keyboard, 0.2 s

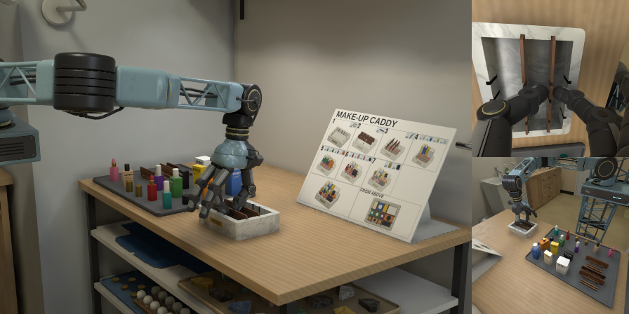R -18 483 1533, -10 99 -7, -82 -12 -56, 5, tips 0 -15 175, 30 98 174, 0 13 178, -30 98 174. Camera 544, 0 22 97, 100 1 0

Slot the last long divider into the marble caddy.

> r8 z4 thumb 0 -1 0
